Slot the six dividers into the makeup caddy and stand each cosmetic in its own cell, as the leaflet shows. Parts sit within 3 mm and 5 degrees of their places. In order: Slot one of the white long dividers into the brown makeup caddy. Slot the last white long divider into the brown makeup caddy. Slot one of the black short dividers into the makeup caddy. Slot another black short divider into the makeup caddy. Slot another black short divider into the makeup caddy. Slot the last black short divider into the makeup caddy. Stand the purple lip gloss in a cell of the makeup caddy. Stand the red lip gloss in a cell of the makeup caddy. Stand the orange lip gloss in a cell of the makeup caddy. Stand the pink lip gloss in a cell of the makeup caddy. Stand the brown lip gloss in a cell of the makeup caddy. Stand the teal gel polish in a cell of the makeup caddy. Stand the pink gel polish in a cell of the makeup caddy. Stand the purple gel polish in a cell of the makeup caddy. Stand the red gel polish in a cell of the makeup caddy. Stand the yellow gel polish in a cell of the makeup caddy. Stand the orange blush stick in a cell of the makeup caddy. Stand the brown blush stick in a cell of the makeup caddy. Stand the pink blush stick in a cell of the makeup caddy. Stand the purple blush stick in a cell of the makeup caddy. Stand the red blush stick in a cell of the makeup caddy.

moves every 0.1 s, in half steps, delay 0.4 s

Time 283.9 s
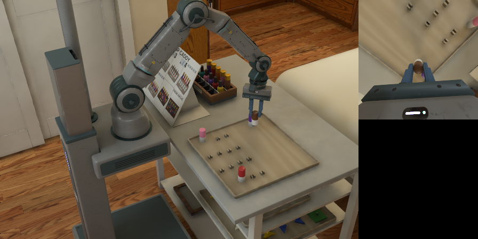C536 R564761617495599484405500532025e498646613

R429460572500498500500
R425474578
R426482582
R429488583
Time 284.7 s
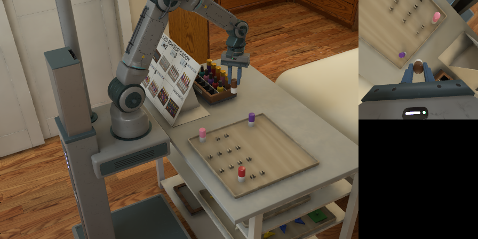C536 R542737641495599484405501531025e476631615

R456520587
R466528586
R470534584
R462536591
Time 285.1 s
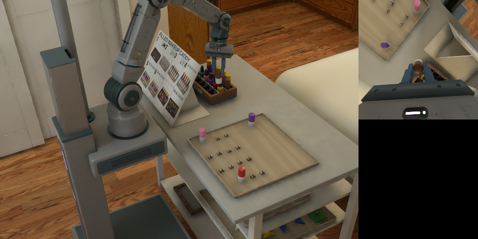C536 R528737661496599484405501531025e472631620

R455538596
R458540597e494554590
R465542593
R475540580
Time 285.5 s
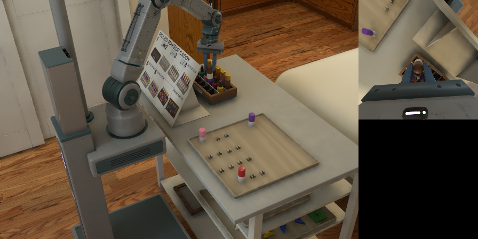C536 R520743680495599484405500530025e473636630

R478532566
R483522545
R490512523
R498506507
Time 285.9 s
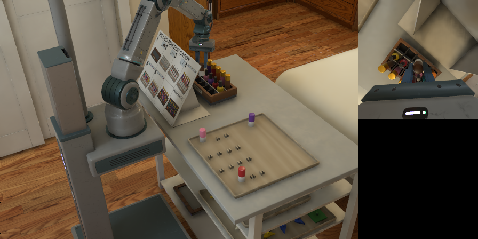C536 R512751700495599483405500530025e474644642

hold
hold
hold
hold
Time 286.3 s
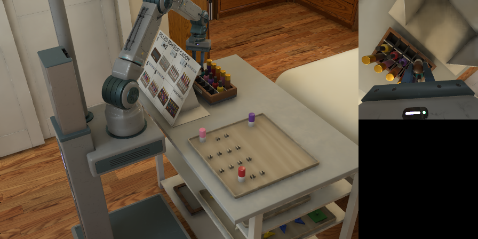C536 R509754709495599484405500530025e474649649

hold
R503502497
R505502496
hold
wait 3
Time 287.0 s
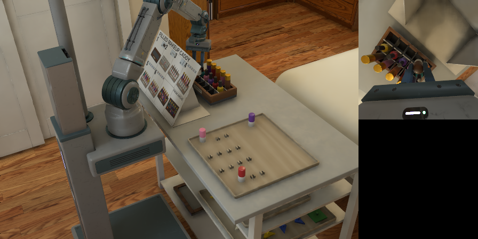C536 R509755709495599484405500530025e474650650

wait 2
R500510496
R500520496
R500540496
R501556497501498502500
R500562496
R501554497
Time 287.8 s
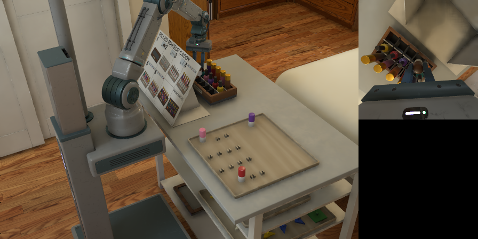C536 R510756709495599484405500530025e474650650

R501538497
R501522497
R501510497
hold
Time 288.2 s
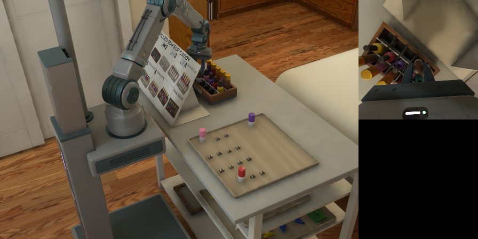C536 R510766709495599484404499529025e477654653

hold
hold
R501506497
R501510497
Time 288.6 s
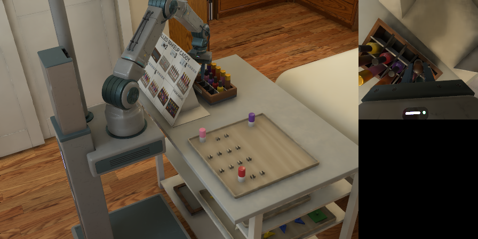C536 R510770709495599484404500529025e478657654

R501512497
R501510497500500500510
hold
hold
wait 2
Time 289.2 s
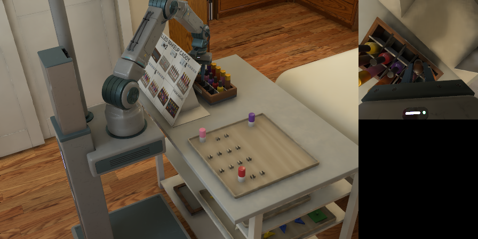C536 R510772709495599484404500529025e478658655

R500490496
R500472496
R502442495
R503418492
R509400479
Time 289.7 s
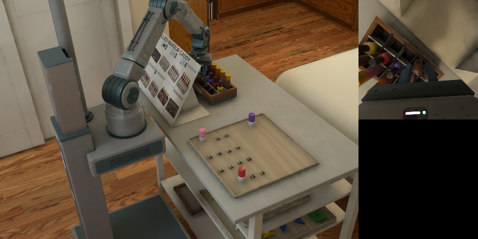C536 R510772709495599484404500529035e478658655

R515394466500500500512
R525398452
R530406439
R536418426498498501500
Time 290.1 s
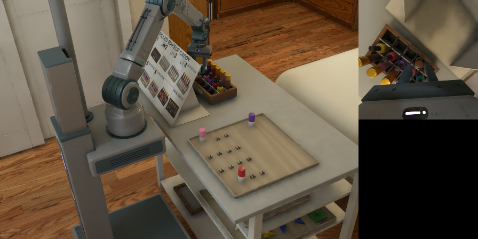C536 R510759708495599484404500529035e476652651

R542426418
R544432413
R545436410
R542438407
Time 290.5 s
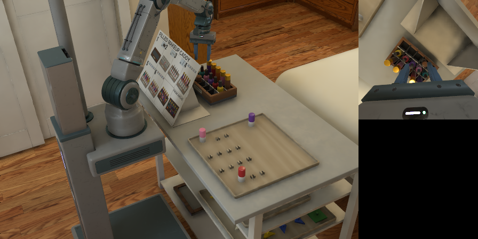C536 R515738698495599484404500529047e473642640

R540444403
R534454397
R527466391500498500500
R514488385
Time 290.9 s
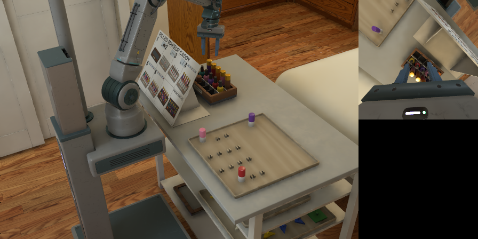C536 R523724681495599484404500528047e471634628

R501508384
R487530387
R477544393
R468558403
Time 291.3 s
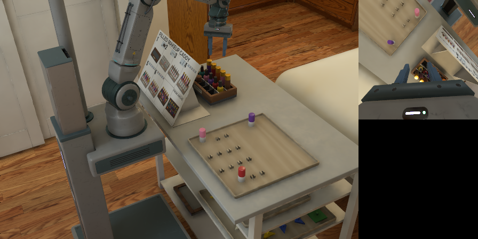C536 R529715660495599484404500527047e467628617

R463566409498498501500
R462570412
R462570412
R462572412500500500500
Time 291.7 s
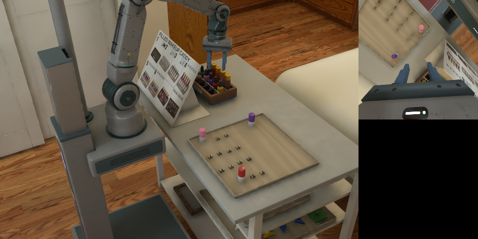C536 R525721638495599484404500527047e461624607

R462576416
R468586427
R474594442500498500500
R483594461
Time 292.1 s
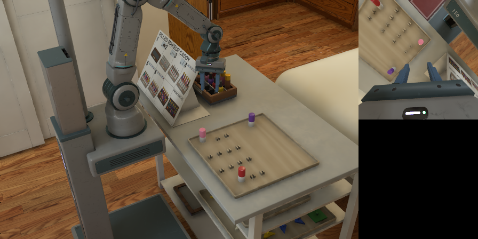C536 R517735620495599484404500526047e458623602

R491584478
R498560488
R500536496e511510534
R501514497e492502531
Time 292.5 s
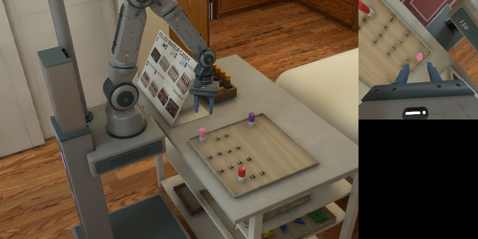C536 R510753607496599484403500526047e463624602

hold
hold
hold
hold
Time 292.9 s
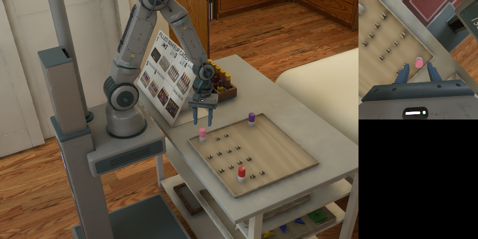C536 R509763605496599483403500526047e474628605

hold
R504504499
hold
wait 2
R502514499
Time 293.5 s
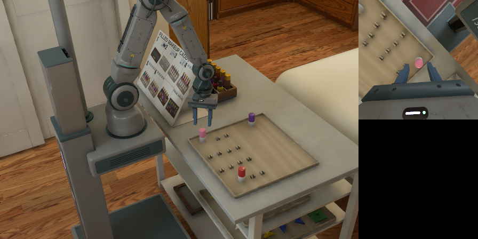C536 R509763605496599483403500526047e474628606

R501528502
R501544502
R500552500503500501500
R501544497
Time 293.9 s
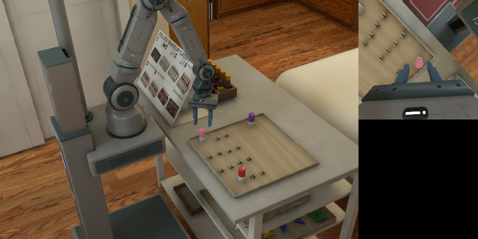C536 R509764605496599483403500526047e474628606

R501530497
R502514499
hold
hold
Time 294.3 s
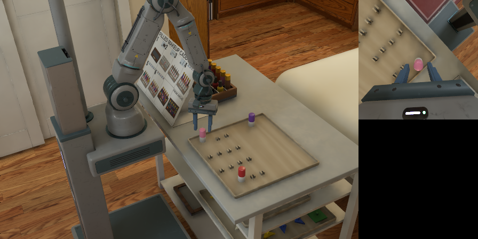C536 R509772606495599484403500526047e481632609

R503502497500500500460
R503502497500500500460
R501502497500500500460
R501504497500500500490
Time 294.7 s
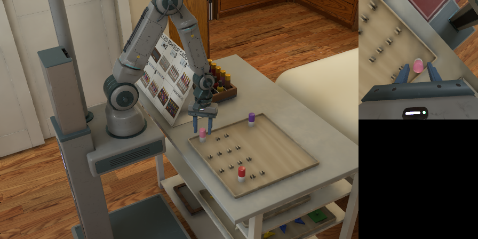C536 R509775606496599484403500526047e485635609

R501504497500500500490
R501502497500500500490
hold
hold
hold
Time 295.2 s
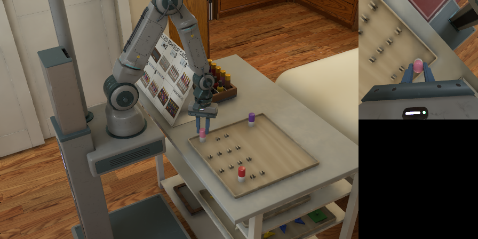C536 R509775606496599484403500526025e485635610

hold
R503490497
R504474499
R514452508
R527442522
R549442545
R567452564
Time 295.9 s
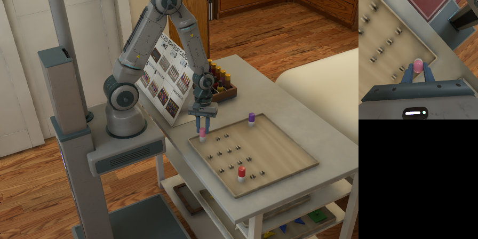C536 R509773606496599484403500526025e484634609

R578456575
R579458577
R577456578
R574458581
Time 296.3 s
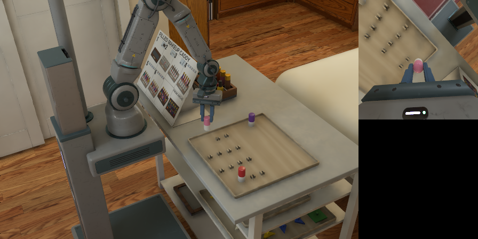C536 R516761612496599484403500526025e476629608

R564460589
R551464596500502500500
R535470604
R520476610
